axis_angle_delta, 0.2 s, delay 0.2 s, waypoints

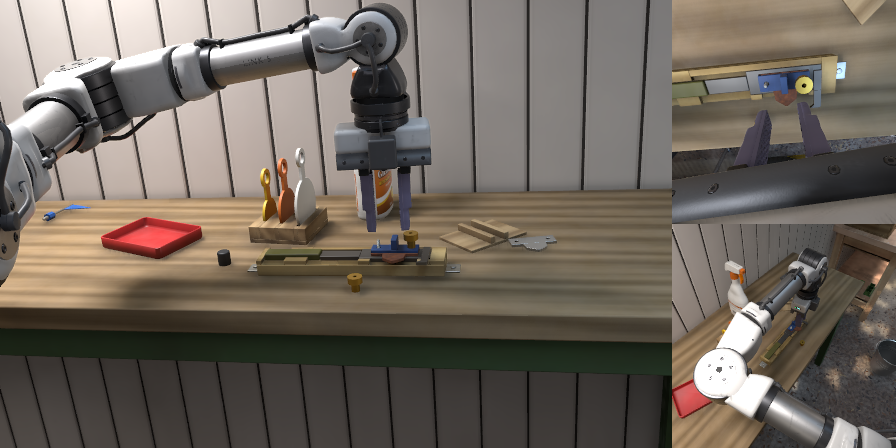R 702 146 78, 0 0 -100, 90 -44 0, 30. Base. Camera 342 -650 401, 32 88 -35, 92 -37 -9

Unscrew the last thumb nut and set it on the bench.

position: 1.4 0.3 0.2; rotation: 0.00 0.00 -1.00 23.5
base: 0.0 0.1 0.0
